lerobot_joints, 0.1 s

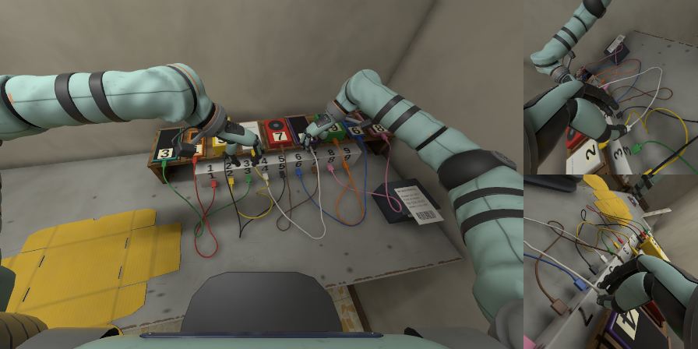R joints 67 48 -48 75 138 -100 -37, 528 -160 128, 0 0 -100, -23 97 0, 8, tips 13 27 104, 21 47 105, 5 49 105. L joints 90 61 -71 121 114 -60 17, 397 38 214, 0 0 -100, -20 98 0, 25, tips 13 -21 104, 20 -58 105, 5 -58 105. Torso joints 269. Base. Head 0 48. Camera 123 0 537, 59 0 -81, 0 -100 0
{"right_j1.pos": 67.2, "right_j2.pos": 48.1, "right_j3.pos": -48.0, "right_j4.pos": 74.9, "right_j5.pos": 138.3, "right_j6.pos": -99.8, "right_j7.pos": -37.3, "right_grip.pos": 10, "right_thumb_x.pos": 12.6, "right_thumb_y.pos": 27.2, "right_thumb_z.pos": 104.4, "right_index_x.pos": 20.8, "right_index_y.pos": 47.0, "right_index_z.pos": 105.2, "right_middle_x.pos": 5.4, "right_middle_y.pos": 48.7, "right_middle_z.pos": 105.0, "left_j1.pos": 90.4, "left_j2.pos": 61.0, "left_j3.pos": -71.0, "left_j4.pos": 120.6, "left_j5.pos": 113.9, "left_j6.pos": -59.8, "left_j7.pos": 16.6, "left_grip.pos": 31, "left_thumb_x.pos": 12.7, "left_thumb_y.pos": -20.6, "left_thumb_z.pos": 104.4, "left_index_x.pos": 20.3, "left_index_y.pos": -57.9, "left_index_z.pos": 105.1, "left_middle_x.pos": 5.5, "left_middle_y.pos": -57.8, "left_middle_z.pos": 104.9, "t1.pos": 268.6, "forward.pos": 0.0, "left.pos": 0.0, "turn_left.pos": 0.0, "pan.pos": -0.1, "tilt.pos": 48.1}

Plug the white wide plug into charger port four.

{"right_j1.pos": 67.3, "right_j2.pos": 47.9, "right_j3.pos": -48.0, "right_j4.pos": 74.6, "right_j5.pos": 137.9, "right_j6.pos": -99.6, "right_j7.pos": -37.5, "right_grip.pos": 0, "right_thumb_x.pos": 15.3, "right_thumb_y.pos": 43.4, "right_thumb_z.pos": 99.3, "right_index_x.pos": 18.6, "right_index_y.pos": 38.3, "right_index_z.pos": 101.7, "right_middle_x.pos": 4.7, "right_middle_y.pos": 42.4, "right_middle_z.pos": 102.5, "left_j1.pos": 90.4, "left_j2.pos": 61.0, "left_j3.pos": -71.0, "left_j4.pos": 120.5, "left_j5.pos": 113.9, "left_j6.pos": -59.7, "left_j7.pos": 16.6, "left_grip.pos": 30, "left_thumb_x.pos": 12.7, "left_thumb_y.pos": -20.3, "left_thumb_z.pos": 104.4, "left_index_x.pos": 20.4, "left_index_y.pos": -57.9, "left_index_z.pos": 105.1, "left_middle_x.pos": 5.5, "left_middle_y.pos": -57.8, "left_middle_z.pos": 104.9, "t1.pos": 268.6, "forward.pos": 0.1, "left.pos": 0.0, "turn_left.pos": 0.0, "pan.pos": -0.1, "tilt.pos": 48.0}
